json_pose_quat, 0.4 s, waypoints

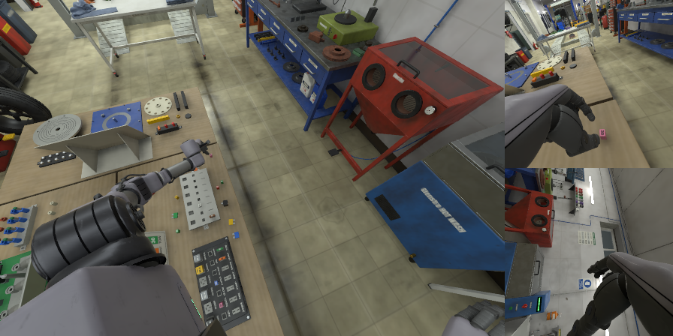R 509 -376 1269, 72 -62 -30, 67 53 52, 96, tips 15 -12 123, 26 105 124, 5 106 125, -16 106 122, -40 102 103. L 354 683 920, 29 -12 -95, -15 -99 8, 12, tips 14 -27 124, 22 -65 125, 5 -44 74, -11 -40 66, -27 -38 59. Base. Camera 201 51 1763, 31 38 -87, 78 -63 0
{"right": {"position": [0.509, -0.376, 1.269], "rotation": [0.589, 0.482, 0.647, -0.041], "gripper": 0.096, "thumb": [0.015, -0.012, 0.123], "index": [0.026, 0.105, 0.124], "middle": [0.005, 0.106, 0.125], "ring": [-0.016, 0.106, 0.122], "little": [-0.040, 0.102, 0.103]}, "left": {"position": [0.354, 0.683, 0.920], "rotation": [0.049, 0.985, -0.067, 0.150], "gripper": 0.012, "thumb": [0.014, -0.027, 0.124], "index": [0.022, -0.065, 0.125], "middle": [0.005, -0.044, 0.074], "ring": [-0.011, -0.040, 0.066], "little": [-0.027, -0.038, 0.059]}, "base": [0.000, 0.000, 0.000]}

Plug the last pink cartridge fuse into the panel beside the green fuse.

{"left": {"position": [0.363, 0.683, 0.868], "rotation": [0.050, 0.986, -0.056, 0.150], "thumb": [0.015, -0.027, 0.124], "middle": [0.005, -0.043, 0.074], "ring": [-0.011, -0.040, 0.065]}}
